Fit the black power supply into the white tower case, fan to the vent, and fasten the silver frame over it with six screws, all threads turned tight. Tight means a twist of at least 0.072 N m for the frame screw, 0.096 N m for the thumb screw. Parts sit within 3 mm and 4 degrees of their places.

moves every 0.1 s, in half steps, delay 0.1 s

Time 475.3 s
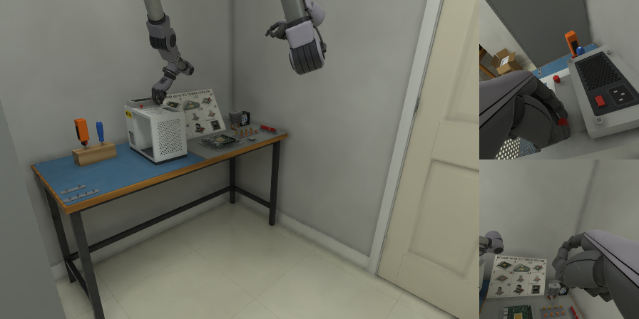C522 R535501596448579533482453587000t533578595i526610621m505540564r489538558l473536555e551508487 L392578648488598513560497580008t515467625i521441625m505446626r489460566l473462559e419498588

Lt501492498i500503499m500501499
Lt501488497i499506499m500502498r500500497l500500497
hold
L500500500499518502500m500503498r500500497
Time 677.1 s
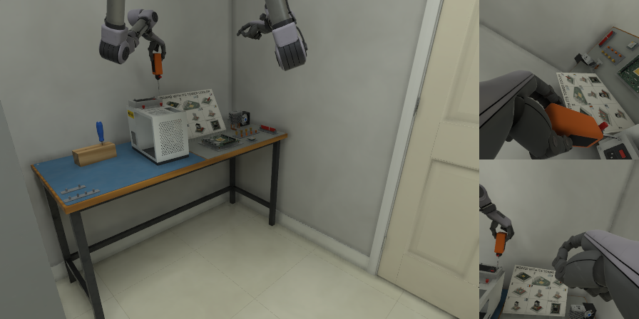C522 R506501619443579521465453581000t533578595i526610621m505540564r489538558l473536555e543508516 L391523660482596521436504424035t512481624i522431626m505430625r488457555l472460551e378508559

Lt507454481
hold
L498498501
L497506503501500502500
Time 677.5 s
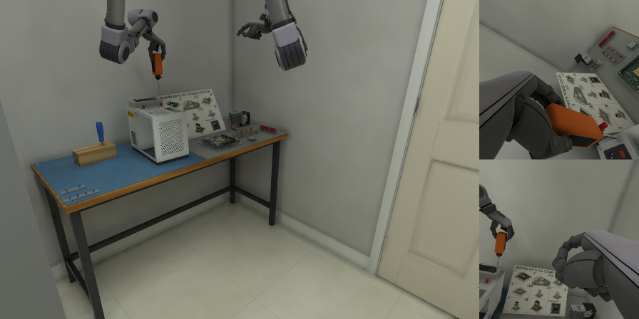C522 R506501619443579521465453581000t533578595i526610621m505540564r489538558l473536555e543508516 L391523660482596521436505424035t511481624i522431626m505430625r488457555l472460551e378508559

L495514505499500502500
L497514503
L499510502
L500510500
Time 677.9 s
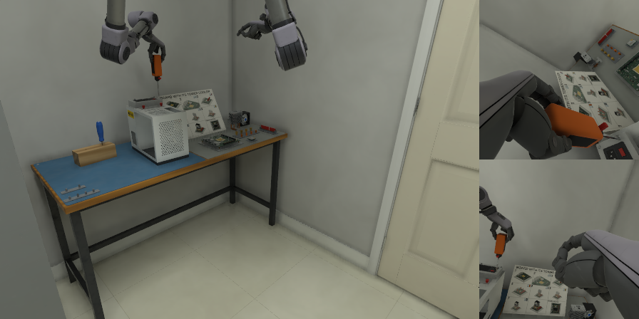C522 R506501619443579521465453581000t533578595i526610621m505540564r489538558l473536555e543508516 L391525661481596521436503424035t510481624i522431626m505430625r488457555l472460551e378508559

L500510500
L500512500
L499516498
hold
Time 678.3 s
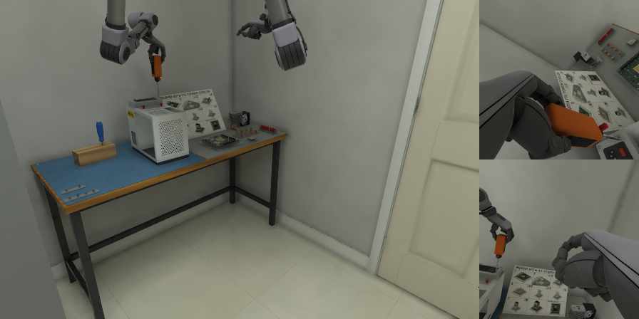C522 R506501619443579521465453581000t533578595i526610621m505540564r489538558l473536555e543508516 L391526662481596521436504424035t509480624i522431625m505430625r488457555l472460551e379508559

hold
hold
hold
hold
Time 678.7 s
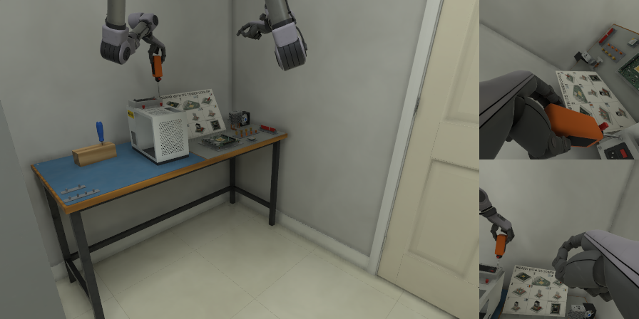C522 R506501619443579521465453581000t533578595i526610621m505540564r489538558l473536555e543508516 L391526662481596522436504424035t509480624i522431625m505430625r488457555l472460551e379508559

hold
L501514496
hold
hold
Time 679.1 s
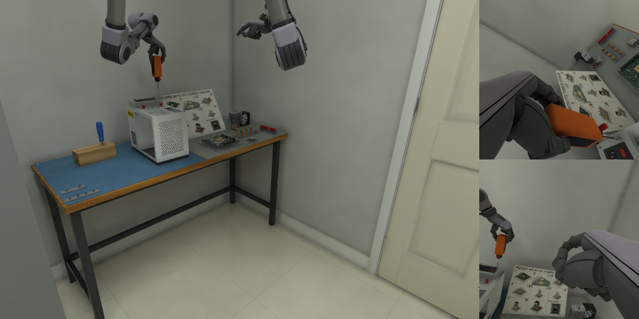C522 R506501619443579521465453581000t533578595i526610621m505540564r489538558l473536555e543508516 L391527662481596522436504424035t509480624i522431625m505430625r488457555l472460551e379508559

hold
L498514494
L499514496
hold
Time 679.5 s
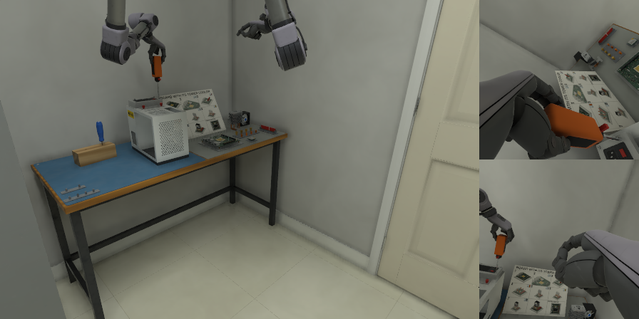C522 R506501619443579521465453581000t533578595i526610621m505540564r489538558l473536555e543508516 L391527662481596522436504424035t509480624i522431625m505430625r488457555l472460551e379508559

hold
hold
L498514494
Lt512454481
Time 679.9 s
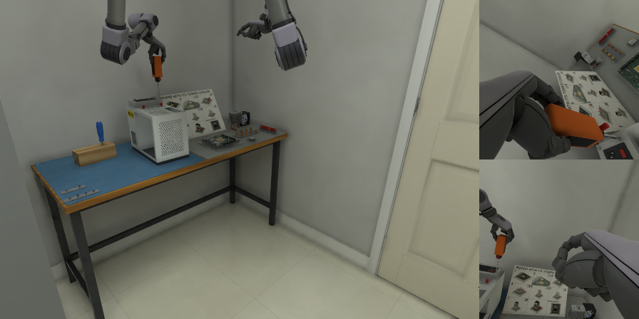C522 R506501619443579521465453581000t533578595i526610621m505540564r489538558l473536555e543508516 L391527662481596521436504424035t508480624i522431625m505429625r488457555l472460551e379508559

hold
L499514496
hold
hold
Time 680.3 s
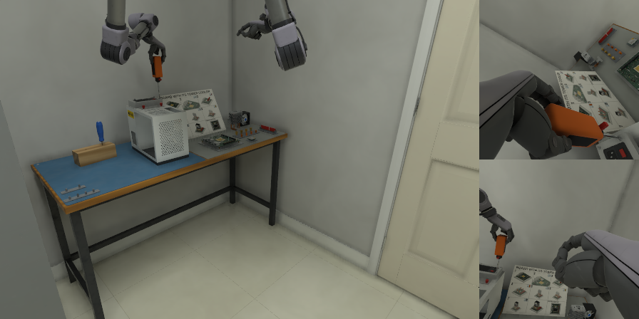C522 R506501619443579521465453581000t533578595i526610621m505540564r489538558l473536555e543508516 L391527662481596522436504424035t510481624i522431625m505430625r488457555l472460551e379508559

hold
L501514496
hold
hold
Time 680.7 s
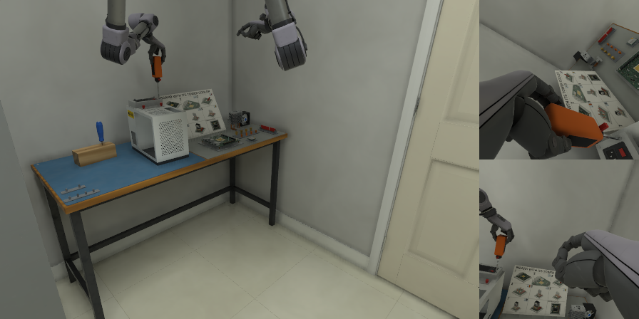C522 R506501619443579521465453581000t533578595i526610621m505540564r489538558l473536555e543508516 L391527662480596521436504424035t510481624i522431625m505430625r488457555l472460551e379508559

L499514496
hold
hold
hold
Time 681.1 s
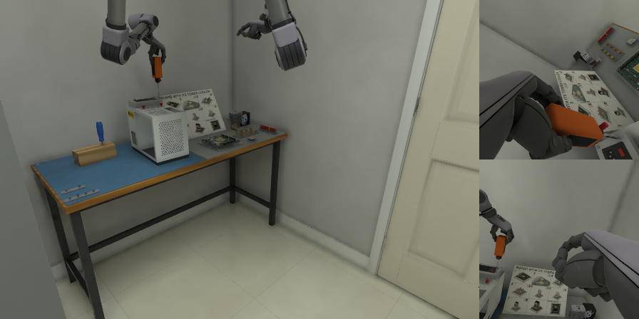C522 R506501619443579521465453581000t533578595i526610621m505540564r489538558l473536555e543508516 L391528661481596521436504424035t511481624i522431625m505430625r488457555l472460551e379508559

hold
Lt507454481m500521491
hold
hold
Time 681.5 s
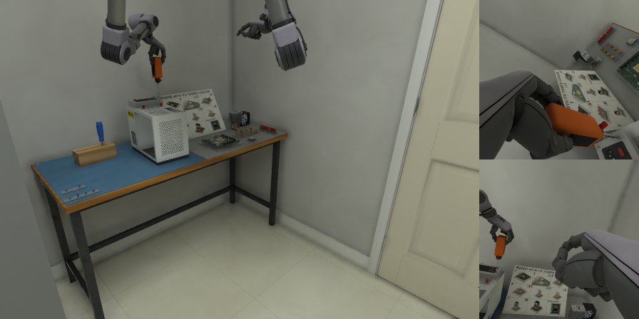C522 R506501619443579521465453581000t533578595i526610621m505540564r489538558l473536555e543508516 L391528661480596521436504423035t512481624i522430625m505430625r488457555l472460551e379508559

hold
hold
L501512498t503455481i498526491
hold
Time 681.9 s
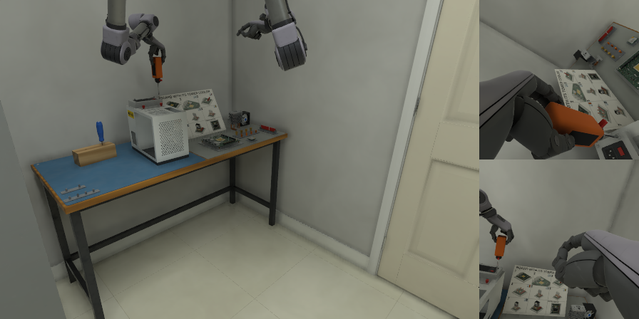C522 R506501619443579521465453581000t533578595i526610621m505540564r489538558l473536555e543508516 L390528661480596520437503422035t518480624i523429626m505431625r488457555l472460551e380509559

Lt498455481
hold
hold
Lt497455481
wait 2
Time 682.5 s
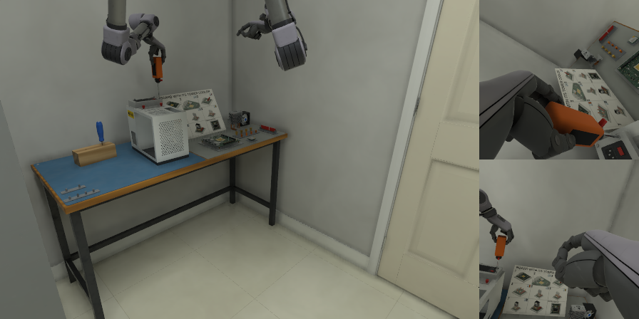C522 R506501619443579521465453581000t533578595i526610621m505540564r489538558l473536555e543508516 L391528661480596520437503422035t516480624i523429626m505430625r488457555l472460551e380509559

L501510498500500500500t497456481
L501508498500494500500
L502504499499490498500t496456482
L500502500499488498500
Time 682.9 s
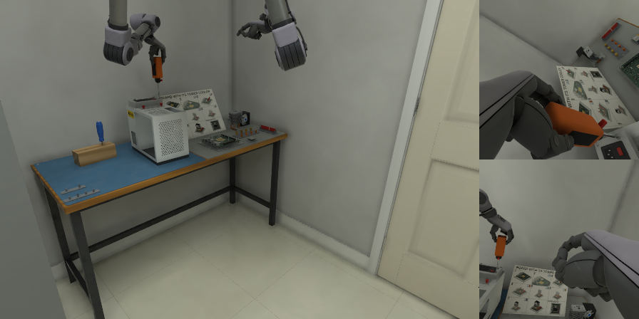C522 R506501619443579521465453581000t533578595i526610621m505540564r489538558l473536555e543508516 L391528661479596519443503418035t513480624i523429626m505430625r488457555l472460551e383509559

L500500500500488500500
L500498500500490500500
L500494500500490500500
L498490501499492502500
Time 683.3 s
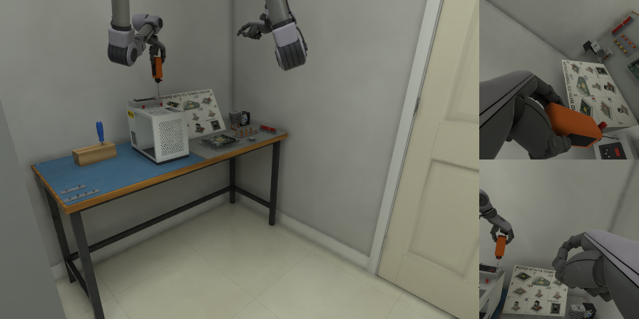C522 R506501619443579521465453581000t533578595i526610621m505540564r489538558l473536555e543508516 L391528661478596516453504412035t509479623i523430626m505429625r488457555l472460551e386510558

L499486502499496502500
L499482502
L499476502
L499470502t511455481
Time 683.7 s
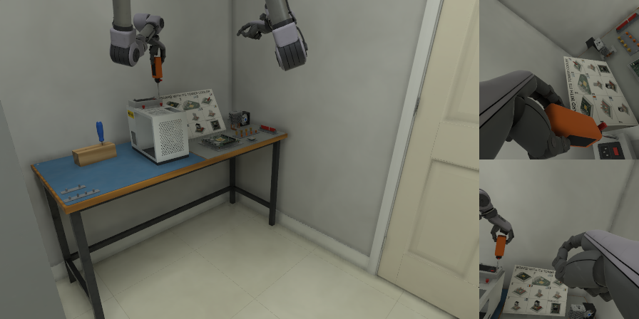C522 R506501619443579521465453581000t533578595i526610621m505540564r489538558l473536555e543508516 L391527661477596515454503411035t508480624i523430626m505429625r488457555l472460551e387510559

hold
hold
L501500498
hold
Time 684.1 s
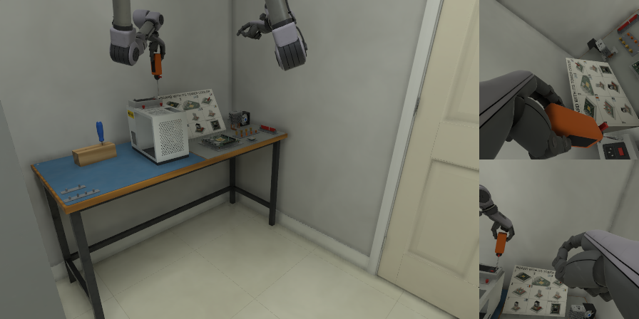C522 R506501619443579521465453581000t533578595i526610621m505540564r489538558l473536555e543508516 L391524661477596516453503412035t510480624i522431626m505429625r488457555l472460551e387510560

L500496500
L497486497498506501500
L490474492496512499500
L471462483493524498500
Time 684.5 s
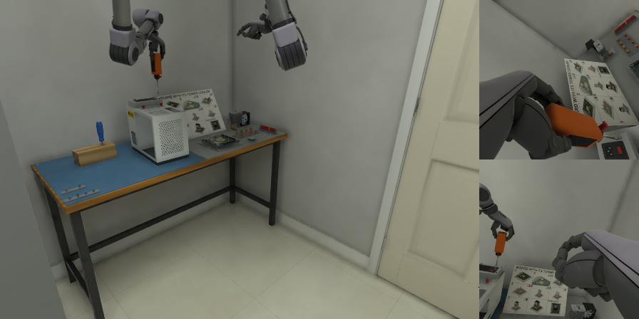C522 R506501619443579521465453581000t533578595i526610621m505540564r489538558l473536555e543508516 L390520660478596515448502415035t510480624i522431626m505429625r488457555l472460551e384509561

L451464470489534497500
L429484453486540495500
L419508443487540491500
L410528435488538485500
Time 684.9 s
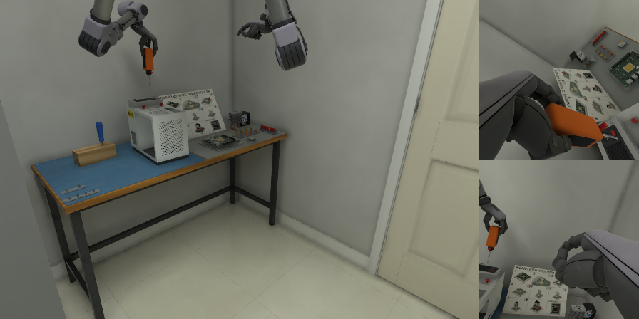C522 R506501619443579521465453581000t533578595i526610621m505540564r489538558l473536555e543508516 L376519650486598513427498432035t510480624i522431626m505429625r488457555l472460551e349494555

L405540432489534482500
L410546435491526482500
L414548440493518481500t508454481i498524492
L417550444495510483500
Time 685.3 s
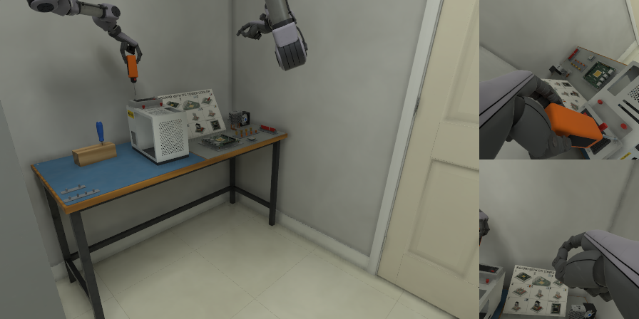C522 R506501619443579521465453581000t533578595i526610621m505540564r489538558l473536555e543508516 L361527638498600509416503445035t510480624i522431626m505429625r488457555l472460551e321454548

L415554444498506486500
L413556445501500489500
L416560442504496491500
L413564438505492495500
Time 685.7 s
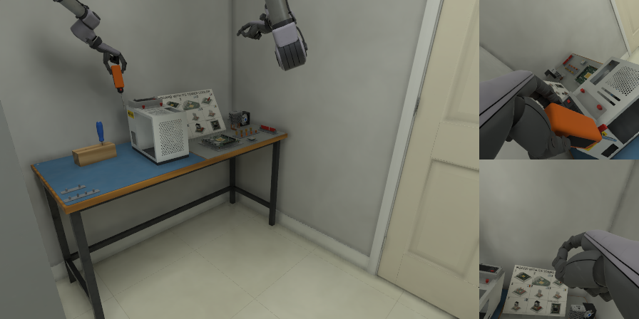C522 R506501619443579521465453581000t533578595i526610621m505540564r489538558l473536555e543508516 L344539626507599510416511446035t509480624i522431626m505429625r488457555l472460551e318439552

L417566437505488497500
L420566441507484502500
L420570439506482509500
L421574438507480513500
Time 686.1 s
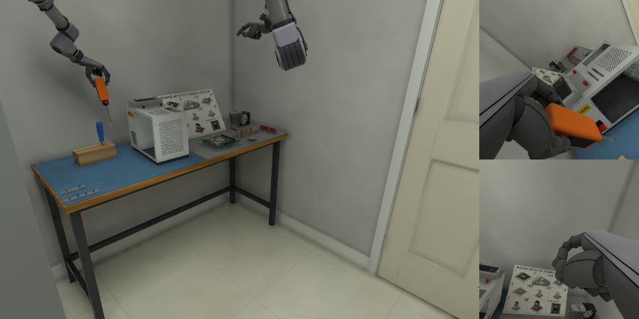C522 R506501619443579521465453581000t533578595i526610621m505540564r489538558l473536555e543508516 L327553614505599516422514438035t509480624i522431626m505429625r488457555l472460551e318447544

L424574440507478517500
L429574444506476521500
L440568454506478523500
L455560464506482521500
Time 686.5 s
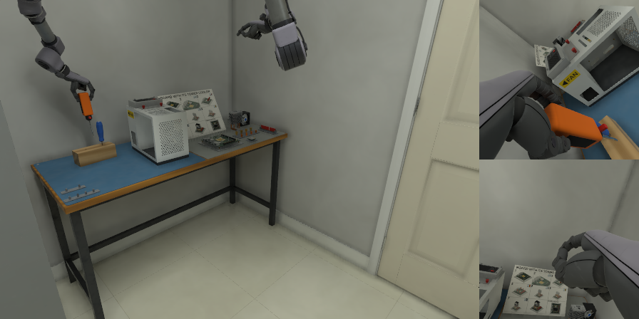C522 R506501619443579521465453581000t533578595i526610621m505540564r489538558l473536555e543508516 L311570601487597520433506426035t509480624i522431626m505429625r488457555l472460551e322458535

L474542480502488516500
L488526493500494508500
L496514501
L500508500501498502500
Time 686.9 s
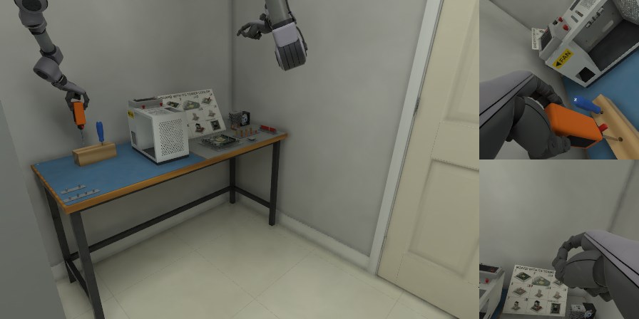C522 R506501619443579521465453581000t533578595i526610621m505540564r489538558l473536555e543508516 L309576599481596520436503423035t509480624i522431626m505429625r488457555l472460551e325465532

hold
hold
L498498501
hold
